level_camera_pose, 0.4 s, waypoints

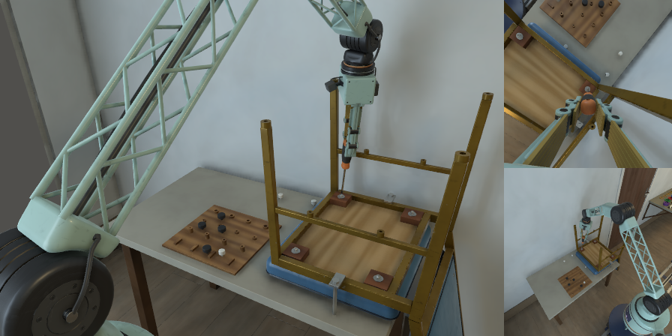R 272 513 1158, -1 99 12, 4 -12 99, 32. Base. Camera 803, -2 44 90, 100 6 0
R568628539499599512504488599032 B500500500

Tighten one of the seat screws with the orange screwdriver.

R568630540498599514466487593000
